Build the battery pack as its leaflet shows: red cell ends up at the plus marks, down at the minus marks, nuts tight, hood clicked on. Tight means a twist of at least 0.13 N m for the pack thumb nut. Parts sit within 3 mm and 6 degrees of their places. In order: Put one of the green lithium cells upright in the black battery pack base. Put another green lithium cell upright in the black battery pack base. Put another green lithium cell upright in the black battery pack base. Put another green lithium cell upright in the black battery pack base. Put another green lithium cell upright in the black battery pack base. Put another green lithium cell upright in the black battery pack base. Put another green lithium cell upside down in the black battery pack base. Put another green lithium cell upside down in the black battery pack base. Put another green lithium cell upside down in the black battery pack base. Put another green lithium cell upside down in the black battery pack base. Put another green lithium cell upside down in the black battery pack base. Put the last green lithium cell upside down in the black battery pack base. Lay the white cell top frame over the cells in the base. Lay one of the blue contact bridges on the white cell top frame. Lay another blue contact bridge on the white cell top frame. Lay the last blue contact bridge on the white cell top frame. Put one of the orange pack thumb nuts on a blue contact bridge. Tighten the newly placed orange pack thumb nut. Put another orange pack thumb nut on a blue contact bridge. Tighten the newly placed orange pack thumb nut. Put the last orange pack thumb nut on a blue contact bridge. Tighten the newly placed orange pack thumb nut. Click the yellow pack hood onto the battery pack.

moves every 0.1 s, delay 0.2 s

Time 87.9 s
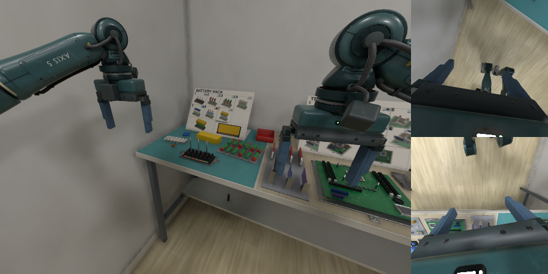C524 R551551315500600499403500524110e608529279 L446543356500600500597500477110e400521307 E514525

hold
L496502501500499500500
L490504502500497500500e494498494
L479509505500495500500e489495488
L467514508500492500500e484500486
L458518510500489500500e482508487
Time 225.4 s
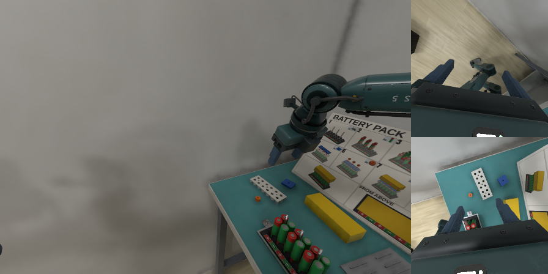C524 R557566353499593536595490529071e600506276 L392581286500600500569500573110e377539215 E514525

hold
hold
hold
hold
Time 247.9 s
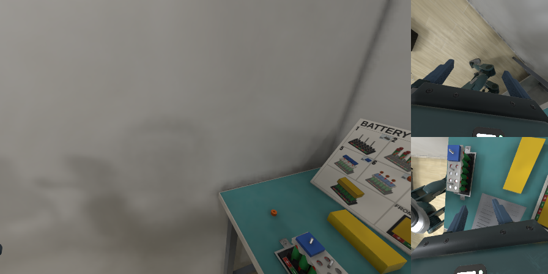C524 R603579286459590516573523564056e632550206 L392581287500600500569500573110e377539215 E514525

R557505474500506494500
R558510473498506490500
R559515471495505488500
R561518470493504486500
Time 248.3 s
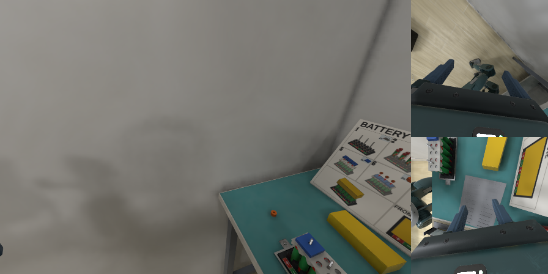C524 R624581276464591521578517560056e629559199 L392582287500600500569500573110e377539214 E514525

R563519469490502483500e499491493
R564519468487500481500
R564519468485497481500
R563517469484495482500
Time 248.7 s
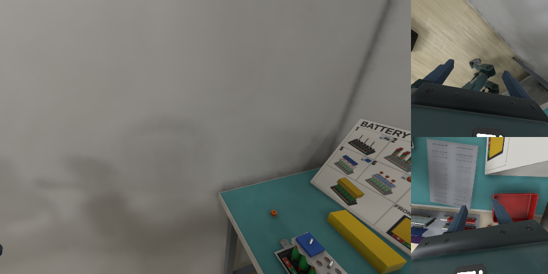C524 R653589261488599509583505555056e628559193 L392581286500600500569500573110e377539215 E514525

R562517469483493483500
R555514472484493485500e504494509
R539509480488495489500
R523504490493497493500
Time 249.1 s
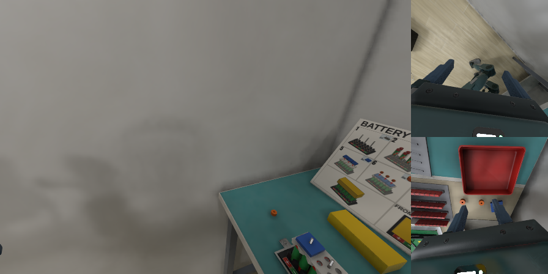C524 R676596249508599489579501562056e629555195 L392581286500600500569500573110e377539214 E514525

R511502497
hold
hold
hold
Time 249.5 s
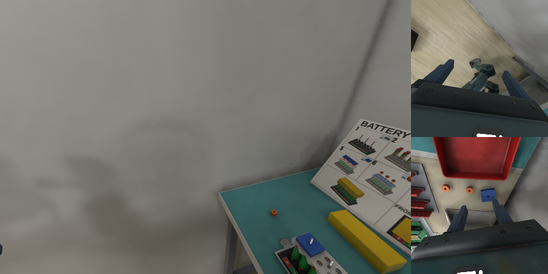C524 R684598245516597481576500564056e629554197 L392581286500600500569500573110e377539215 E514525

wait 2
R503503500499501500500
R506508500499502500500
R512515500500504500500
R516519500500506500500
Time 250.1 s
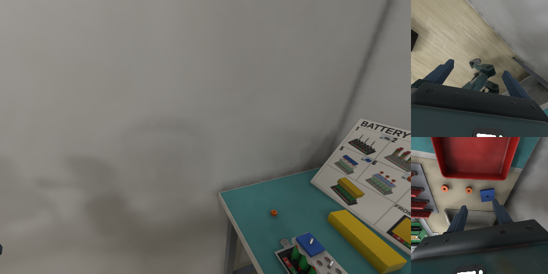C524 R685598245517597480577500564056e630554197 L392581287500600500569500573110e377539215 E514525

R515519500499506500500
R512515501499504500500
R507512501500502500500
R502511500
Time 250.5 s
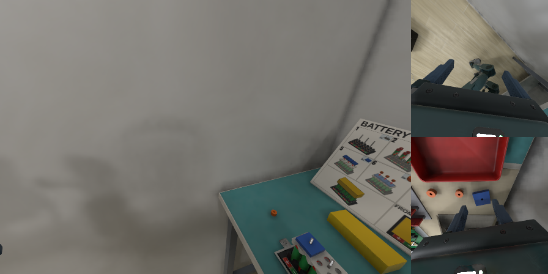C524 R690605245515596478581501558056e631552202 L392581286500600500569500573110e377539214 E514525

R500510500
R500509500
R500505500
hold
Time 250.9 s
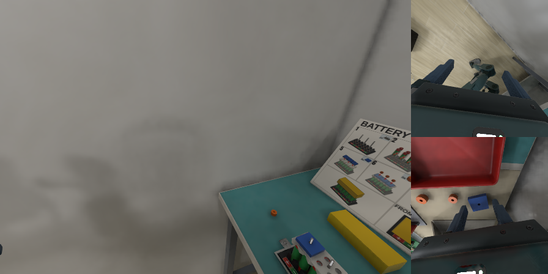C524 R692610245514596477582501557056e632551204 L392581286500600500569500573110e377539215 E514525

hold
R500500500500500500474
hold
hold
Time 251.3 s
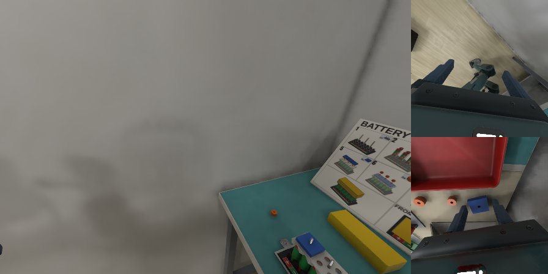C524 R692612245515596478582501557056e632551204 L392581286500600500569500573110e377539214 E514525

hold
hold
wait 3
R499492501
R496483502
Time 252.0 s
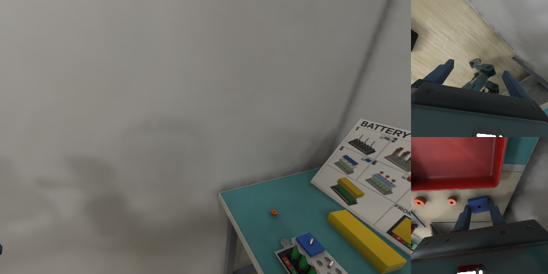C524 R692612245515596477582501557039e632551204 L392581286500600500569500573110e377539215 E514525

R487474507501500500500
R476469512
R465473515503500499500e496507488
R457481516505501498500e494512484
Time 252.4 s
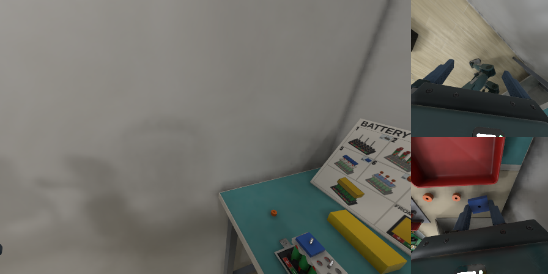C524 R689605247515597478582500557039e632551203 L392581286500600500569500573110e377539215 E514525

R450488517506502498500e493512483
R446491517506502499500e494509487
R443493517506503501500e495508490
R442494517505503502500
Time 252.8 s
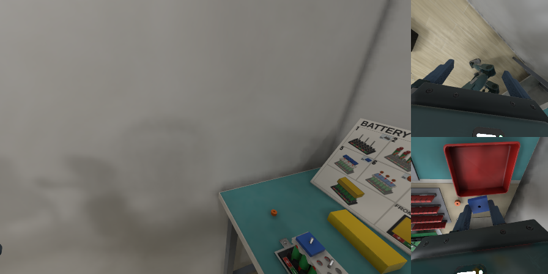C524 R672596254518597484583494556039e629555196 L392581286500600500569500573110e377539215 E514525

R442494517503503502500
R442494517502503503500
R442494516500504503500
R442494516499504503500
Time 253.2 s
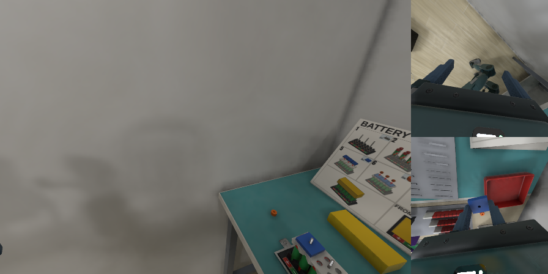C524 R648593261517598491585490552039e628557194 L392581287500600500569500573110e377539215 E514525

R441493515497504503500
R441493515495505503500
R441494514494506503500
R444494513493506502500
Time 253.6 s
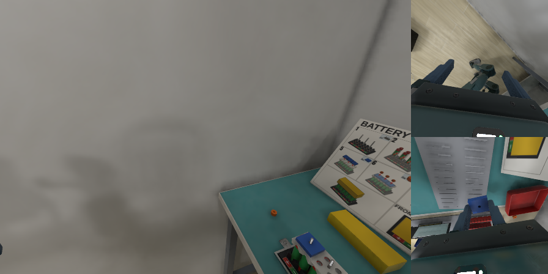C524 R620589268513598487588494546039e633549207 L392581287500600500569500573110e377539215 E514525

R456495510494505501500e502475542
R470497507495504501500
R484498504
hold
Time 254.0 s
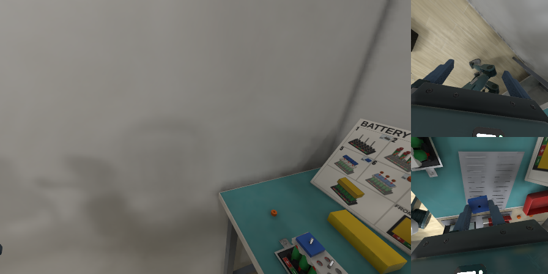C524 R601587272511597479591498541039e634541221 L392581286500600500569500573110e377539214 E514525

hold
hold
B504502500
B514508500
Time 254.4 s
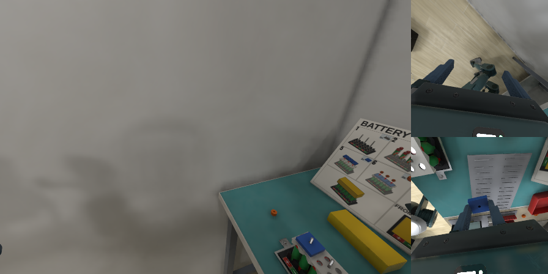C524 R597586274510597476592500539039e634538225 L392581286500600500569500573110e377539215 E514525

B524515500
R499500502499500500500 B528518500
B522514500
hold
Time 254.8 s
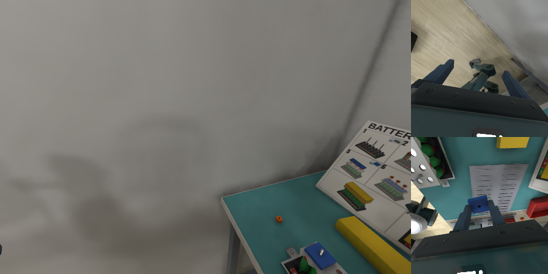C524 R597586273510597476592500539039e635538223 L392581286500600500569500573110e378539213 E514525

hold
hold
hold
hold
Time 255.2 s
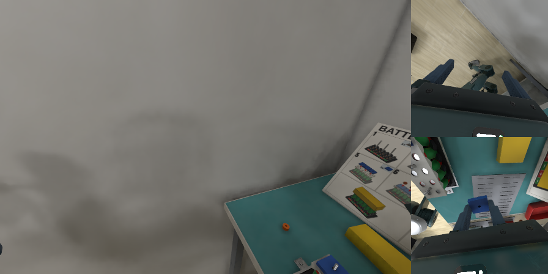C524 R597586274510597476592500539039e634538225 L392581287500600500569500573110e377539215 E514525

hold
R495495501
R488488503500501500500
R479477506500502500500
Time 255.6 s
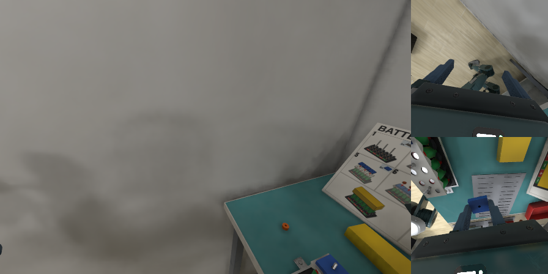C524 R596586274510597476592500539039e634538226 L392581287500600500569500573110e377539215 E514525

R471470508500502500500
R466476510500502500500
R465488510500503500500
R464506510500503501500e488483531
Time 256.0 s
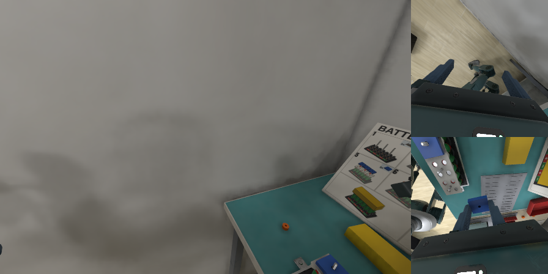C524 R586576276510597476593500536039e632532233 L392581286500600500569500573110e377539215 E514525

R464521510500502501500
R471522508500502501500
R480516506
R491508503
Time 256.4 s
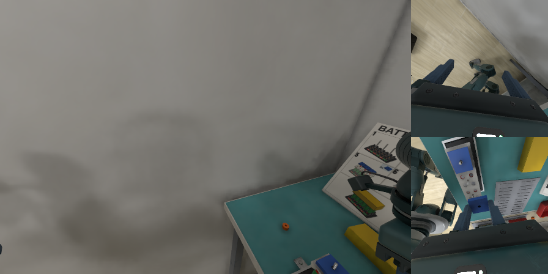C524 R570581281509596475595500533039e626524250 L392581286500600500569500573110e377539214 E514525

hold
hold
hold
hold
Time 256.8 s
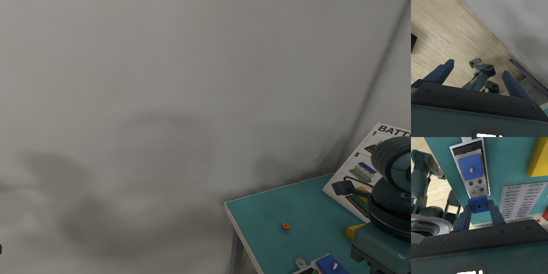C524 R567583282508597475595500532039e625524253 L392581286500600500569500573110e377539215 E514525

R500500501
R499501502
R499502504
R499503505
R498503505
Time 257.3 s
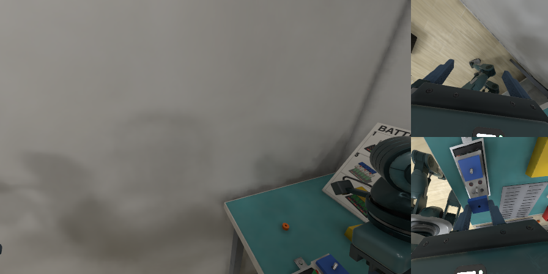C524 R567583282508597475595500532039e625524253 L392581286500600500569500573110e377539215 E514525

R498503504
R498502504499501500500
R499502505
R499502505
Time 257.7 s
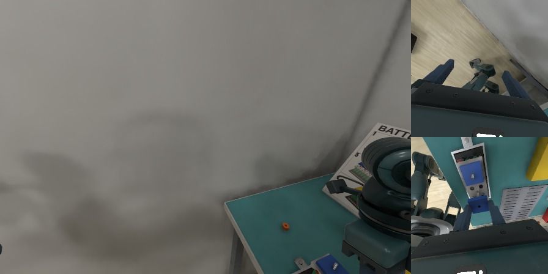C524 R566584284508596475595501532039e624525256 L392581287500600500569500573110e377539215 E514525

R499502505
R499502503
R499502501
R500504500
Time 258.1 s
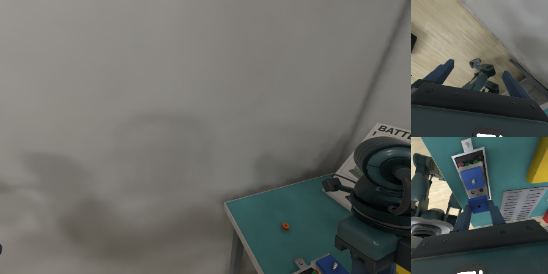C524 R566585286508596474595501531039e623525257 L392581286500600500569500573110e377539215 E514525

R500505500
R500506500
R500506500
R500505500
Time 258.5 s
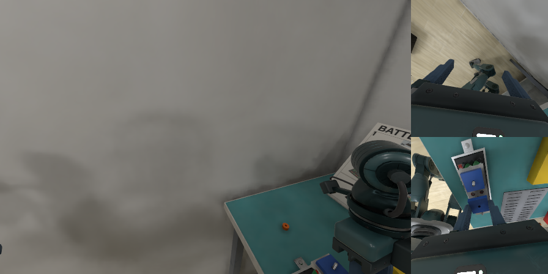C524 R566587286508596474595501531039e623526258 L392581286500600500569500573110e377539215 E514525

R500505500
R500506500
R500506500
R500506500
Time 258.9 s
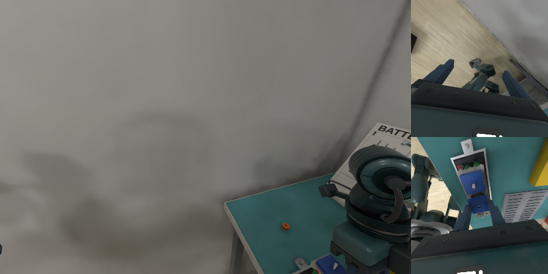C524 R566590286508596475595501531039e623527258 L392581286500600500569500573110e377539215 E514525

R500506500
R500506500
R500505500
R500504500
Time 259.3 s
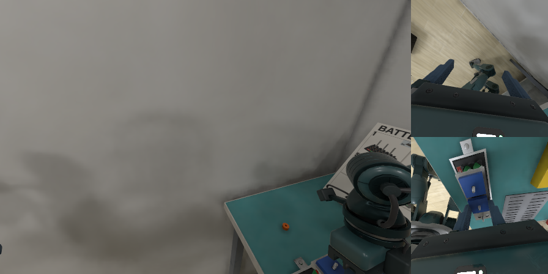C524 R566592286508596474595501531039e623528259 L392581286500600500569500573110e377539215 E514525

R500503500
hold
R500500500
hold
hold
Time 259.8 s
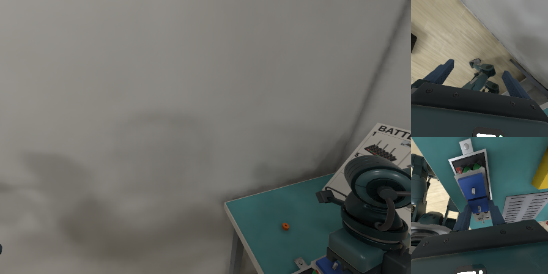C524 R566593286508596474595501531039e623528259 L392581286500600500569500573110e377539215 E514525

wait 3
E495500
E478500
E451501
E420501
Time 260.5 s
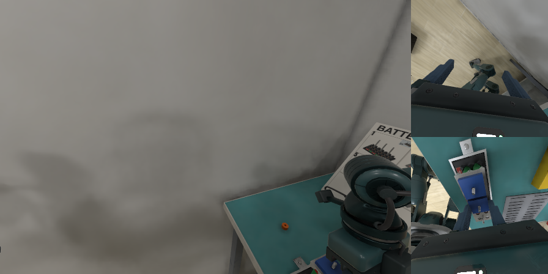C524 R565593287508596475595501532039e623528260 L392581285500600500568500573110e377539213 E513525

E390501
E366501
E348502
E340502
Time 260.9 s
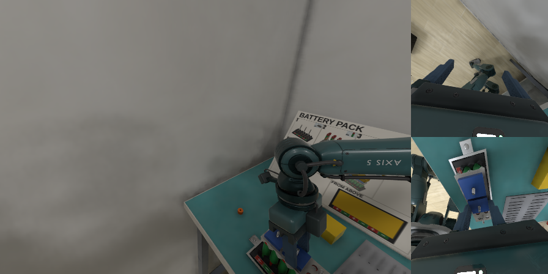C524 R543593306516596479578501563039e606528301 L380581245500600500539500592110e391539172 E493525

E340502
E350502
E366501
E391501
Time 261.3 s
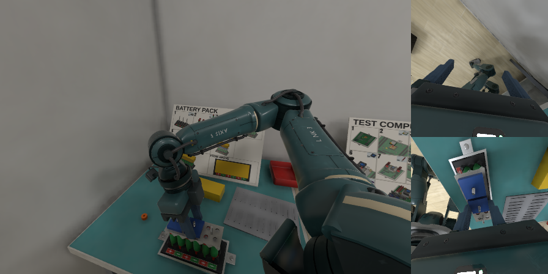C525 R480593315526596496513501599039e529528355 L404580159500600500464500593110e463539114 E450526

E422501
E455501
hold
hold
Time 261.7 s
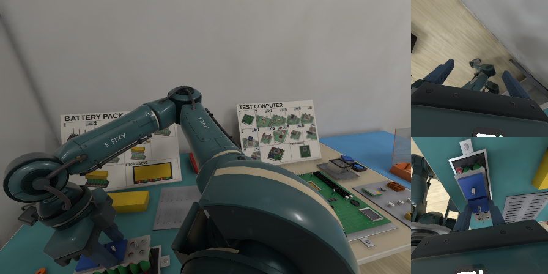C525 R450593302526596506475501597039e482528357 L438580129500600500432500574110e509539108 E428526

hold
hold
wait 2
R500500500500500500515
hold
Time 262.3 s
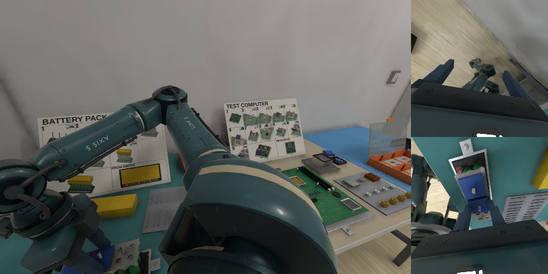C525 R447593300526596507471501596039e476528356 L443580126500600500429500571110e514539109 E426526

hold
hold
R500498500
R500488500
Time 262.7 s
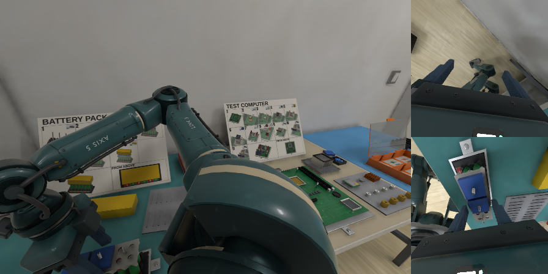C525 R447593300526596507471501596054e476528356 L443580126500600500429500571110e514539109 E426526

R499479504500501500500
R496479514501505501505
R492484525501508502500
R489492534501511503500
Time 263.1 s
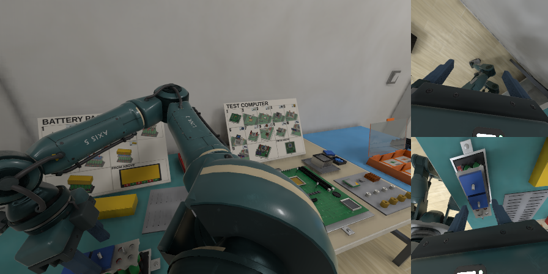C525 R447587301526596507473500596054e479526357 L443580126500600500429500571110e514539109 E426526

R487498539501513504497
R484500545501515504500
R483501550501516504500
R484507548501516505500e519508506
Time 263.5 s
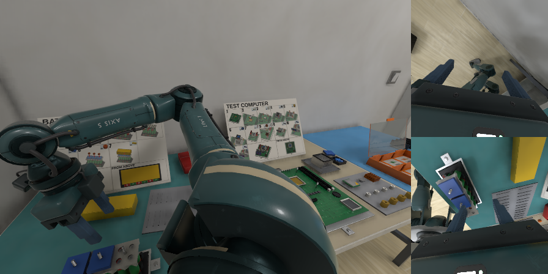C525 R442584316522598504490498599056e489530361 L443580126500600500429500571110e514539109 E426526

R486513541502515504500
R488517533502513504500
R491519525501510503500
R496512514501505502500
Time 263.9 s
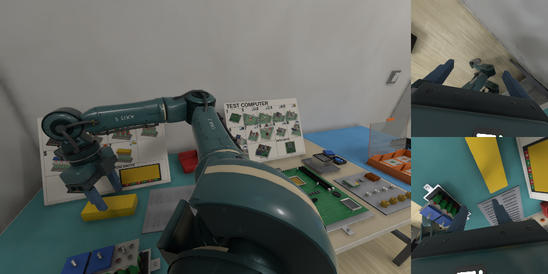C525 R435587335517599501513497599056e496533364 L443580126500600500429500571110e514539109 E426526

hold
hold
hold
hold
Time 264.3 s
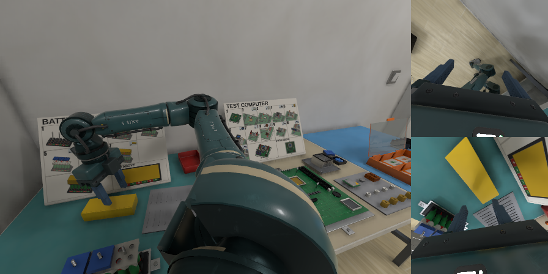C525 R434591340514599501520497598056e497535364 L443580126500600500429500571110e514539109 E426526

hold
B497499495
B490495482
B481491464
B473488448
